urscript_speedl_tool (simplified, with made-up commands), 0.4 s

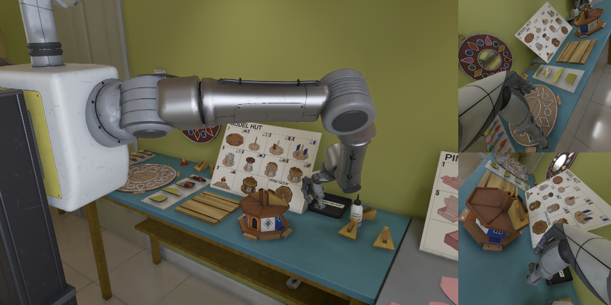R 265 553 1019, 5 100 3, -40 -1 92, 10, tips 17 32 123, 18 70 124, 7 47 80, -11 44 71. L -510 428 1328, 0 100 0, -91 0 -42, 104, tips 9 10 133, 25 -112 135, 6 -113 135, -11 -113 131. Base. Camera 650, -1 33 94, 100 3 0

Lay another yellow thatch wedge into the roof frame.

right: speedl(in_tool([-0.136, -0.152, 0.091, -0.14, -0.75, -0.64]), a=5)
right: rq_move(231)
right: set_thumb([0.000, 0.000, 0.000])
right: set_index([0.000, 0.000, 0.000])
right: set_middle([0.000, 0.000, 0.000])
right: set_ring([0.000, 0.000, 0.000])
left: speedl(in_tool([0.001, 0.000, 0.000, 0.00, 0.00, 0.00]), a=5)
left: rq_move(0)
left: set_thumb([0.000, 0.000, 0.000])
left: set_index([0.000, 0.000, 0.000])
left: set_middle([0.000, 0.000, 0.000])
left: set_ring([0.000, 0.000, 0.000])
set_base([0.000, 0.000, 0.000])
